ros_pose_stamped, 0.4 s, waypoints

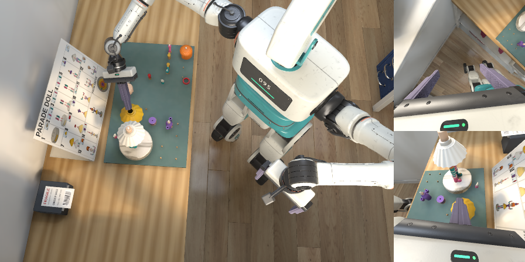R 452 -397 97, 33 58 -74, 66 -71 -26, 0. L 357 258 403, 0 0 -100, 0 -100 0, 128. Base. Camera 663 206 1436, -24 -23 -94, -73 69 2
right_pose: {position: {x: 0.4523, y: -0.3970, z: 0.0971}, orientation: {x: -0.885, y: -0.299, z: -0.268, w: 0.236}}
right_gripper: {position: 0.0000}
left_pose: {position: {x: 0.3570, y: 0.2580, z: 0.4034}, orientation: {x: -1.000, y: 0.000, z: 0.000, w: 0.000}}
left_gripper: {position: 0.1280}
base: {forward: 0.0000, left: 0.0000, turn_left: 0.000}

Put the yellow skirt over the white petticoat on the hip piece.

right_pose: {position: {x: 0.4537, y: -0.3956, z: 0.0851}, orientation: {x: -0.885, y: -0.302, z: -0.266, w: 0.233}}
left_pose: {position: {x: 0.3569, y: 0.2578, z: 0.4032}, orientation: {x: -1.000, y: 0.000, z: 0.000, w: 0.000}}
base: {forward: -0.0001, left: 0.0000, turn_left: 0.000}
